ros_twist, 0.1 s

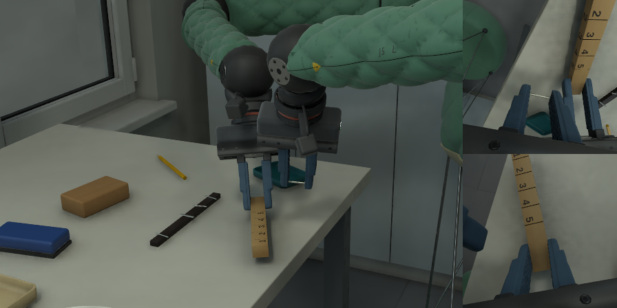R 619 156 782, 7 49 -87, 97 -23 -5, 21. L 568 198 832, -7 -34 -94, 92 -40 8, 25. Camera 839 1075 1218, -18 -92 -35, -98 21 -4

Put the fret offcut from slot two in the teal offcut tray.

right_twist: {linear: {x: 0.057, y: -0.003, z: 0.010}, angular: {x: 0.01, y: 0.10, z: 0.32}}
right_gripper: {position: 0.000}
left_twist: {linear: {x: -0.132, y: -0.167, z: -0.013}, angular: {x: 0.28, y: -0.16, z: -0.07}}
left_gripper: {position: 0.021}
